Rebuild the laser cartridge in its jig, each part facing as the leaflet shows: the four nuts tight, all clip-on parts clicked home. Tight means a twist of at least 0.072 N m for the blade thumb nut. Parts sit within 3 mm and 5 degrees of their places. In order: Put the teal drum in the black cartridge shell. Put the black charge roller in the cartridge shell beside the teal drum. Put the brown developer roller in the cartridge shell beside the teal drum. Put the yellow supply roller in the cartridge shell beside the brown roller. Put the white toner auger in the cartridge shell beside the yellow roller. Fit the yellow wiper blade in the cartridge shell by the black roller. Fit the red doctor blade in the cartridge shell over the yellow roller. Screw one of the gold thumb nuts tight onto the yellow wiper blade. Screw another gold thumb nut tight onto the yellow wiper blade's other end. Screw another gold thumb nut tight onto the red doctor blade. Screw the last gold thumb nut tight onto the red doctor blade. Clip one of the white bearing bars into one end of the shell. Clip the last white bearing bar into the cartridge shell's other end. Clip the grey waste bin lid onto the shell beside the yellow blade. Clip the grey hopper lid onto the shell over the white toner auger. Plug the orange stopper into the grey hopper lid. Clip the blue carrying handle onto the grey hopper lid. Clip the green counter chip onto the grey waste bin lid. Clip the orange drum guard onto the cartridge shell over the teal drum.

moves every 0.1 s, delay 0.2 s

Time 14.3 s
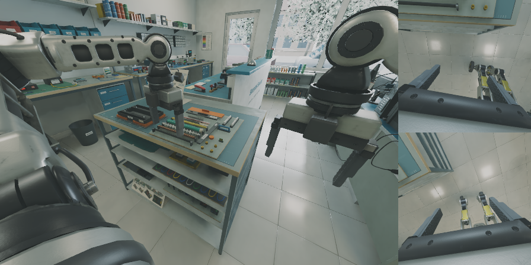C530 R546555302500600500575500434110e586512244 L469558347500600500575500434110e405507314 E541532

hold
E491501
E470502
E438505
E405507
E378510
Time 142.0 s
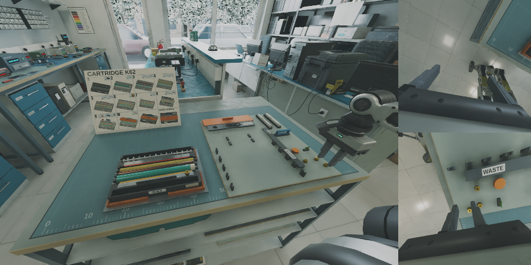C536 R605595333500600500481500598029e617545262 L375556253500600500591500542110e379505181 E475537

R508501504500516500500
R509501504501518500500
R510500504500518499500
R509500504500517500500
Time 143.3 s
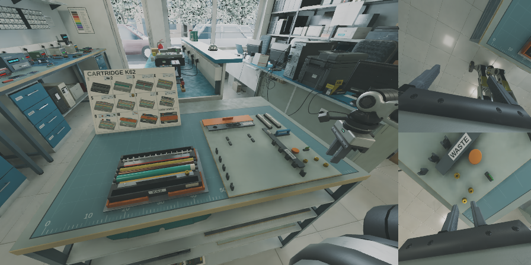C536 R613595337500600500532500595029e616545265 L375556253500600500591500542110e379505181 E475537

hold
R500510500
R501519499
R501522499e500503497
R500519500e499505500
R500511501
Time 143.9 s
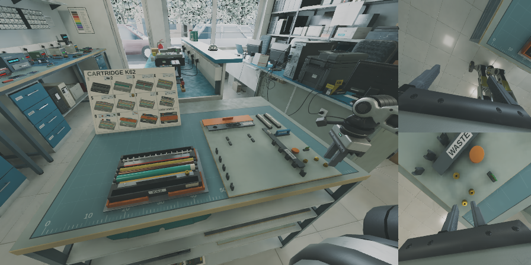C536 R613602336500600500532500595029e616545264 L375556253500600500591500542110e379505181 E475537

R500503500
hold
R500500500500501500471
R500500500
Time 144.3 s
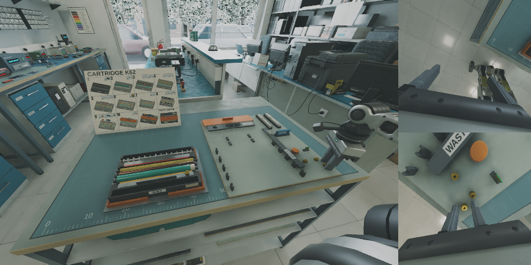C536 R613605337500600500532500595029e616547264 L375556253500600500591500542110e379505181 E475537

hold
hold
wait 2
R500488500
R498476500
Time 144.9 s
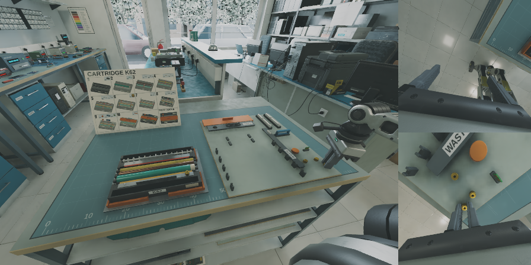C536 R613605337500600500533500595013e616547264 L375556253500600500591500542110e379505181 E475537

R490469498500499500500
R481469497500497500500
R473476496500492500500
R467485496500486500500e499501505
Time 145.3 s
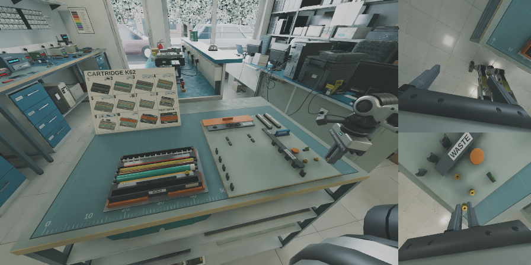C536 R610594336500600501531499595013e616546264 L375556253500600500591500542110e379505181 E475537

R459492495500483500500e499501506
R452497494499482500500e499498509
R449500492499482500500
R448500492500482500500
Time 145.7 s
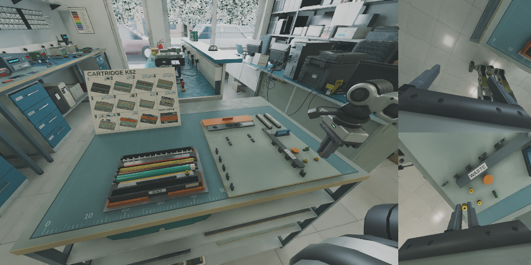C536 R594588334501600501511499599013e616545267 L375556253500600500591500542110e379505181 E475537

R448501492500482501500
R448501493500482501500
R447501493499482501500
R447500493499482501500
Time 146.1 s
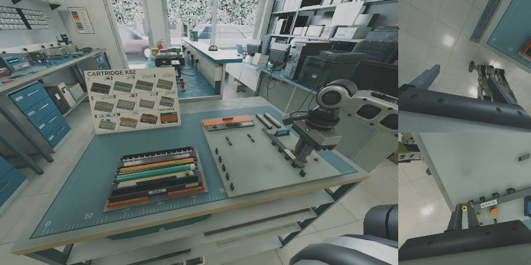C536 R572589331501600501483500599013e615541275 L375556253500600500591500542110e379505181 E475537

R448500493500482500500
R448500493500482500500
R447500492500482501500
R447500492500482501500e471481540
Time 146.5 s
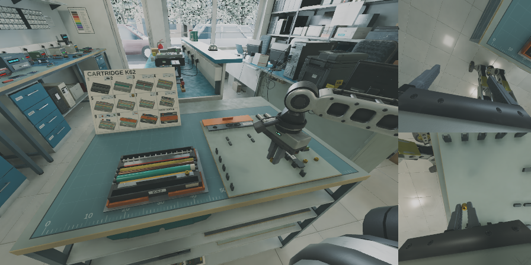C536 R549589327501600500457500590013e608534291 L375556253500600500591500542110e379505181 E475537

R448500493500482501500e464477540
R448500494500482501500e460480538
R448500493500482500500
R448500493500482500500
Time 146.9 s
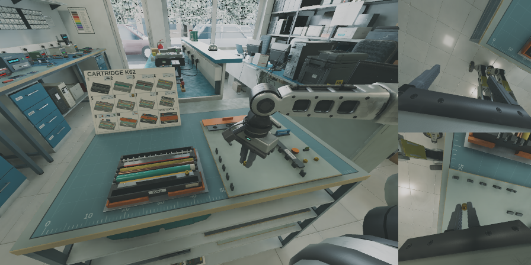C536 R526589324501600500434500575013e593525309 L375556253500600500591500542110e379505181 E475537

R448500493500483501500
R447501493500483501500
R448500493500482501500e448493519
R448500493500482501500e447493514
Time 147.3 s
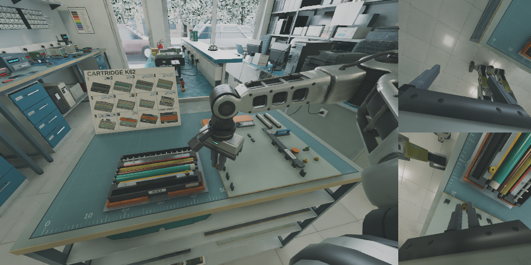C536 R503589321501600500417501555013e570521322 L375556253500600500591500542110e379505181 E475537

R448500493500482501500e446497510
R448501492500482500500e447500506
R447500493500482500500e447502502
R448500493500482501500e448503498
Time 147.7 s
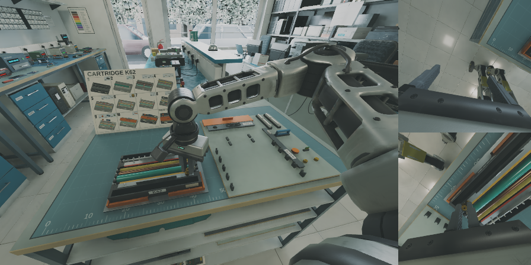C536 R480589318501600500405501530013e546519327 L375556253500600500591500542110e379506181 E475537

R448500493500482501500
R449500493500483501500
R452500494500484501500
R456500494501485501500
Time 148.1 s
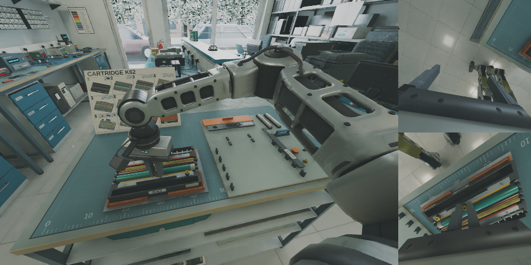C536 R457589314501600500400501503013e524522325 L375556253500600500591500542110e379505181 E475537

R466500496501488500500
R476500498500491500500e479502490
R488500499
R497500500
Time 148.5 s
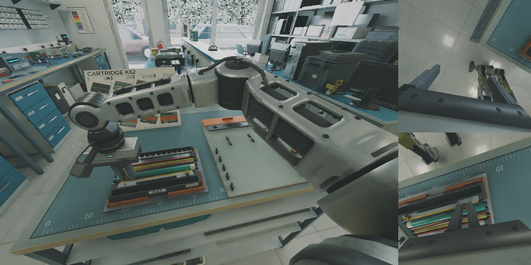C536 R440590312501600500401501483013e509524319 L375556253500600500591500542110e379505181 E475537

hold
hold
hold
hold
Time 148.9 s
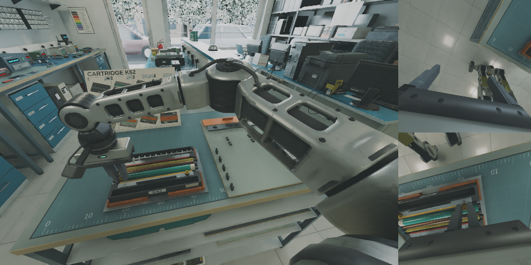C536 R438590311501600500402501481013e509524319 L375556253500600500591500542110e379505181 E475537

hold
R500503500
R500507499500499501500
R500509499
R501508500
R500508500
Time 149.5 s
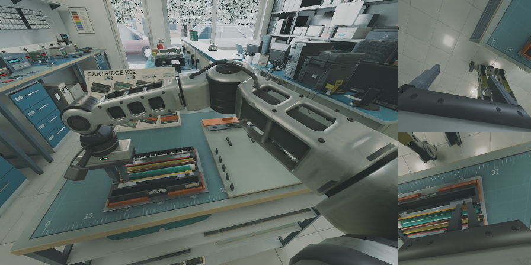C536 R438592311500600500402500480013e509526319 L375556253500600500591500542110e379505181 E475537

R500507500
R500505500
hold
hold
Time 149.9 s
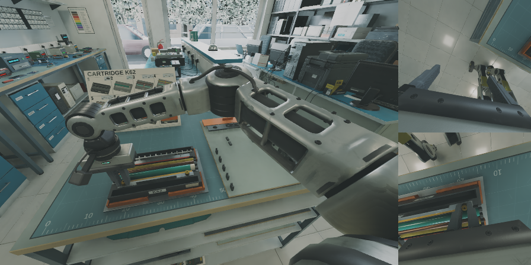C536 R438595311500600500402500480013e509527319 L374556253500600500591500542110e379505181 E475537

R500501501501523500500
R500501501500546500500e499495499
R500501501500555500500
R500501501500555500500e497494498
R500501501500555500500
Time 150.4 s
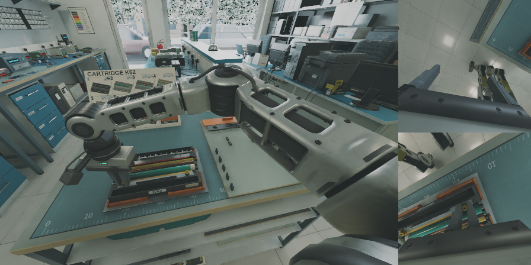C536 R438595311500600500403500523013e508526319 L374556253500600500591500542110e379505181 E475537

R500501501500555500500
R500501501500555500500e497494498
R500501501500555500500
R500501501500555500500
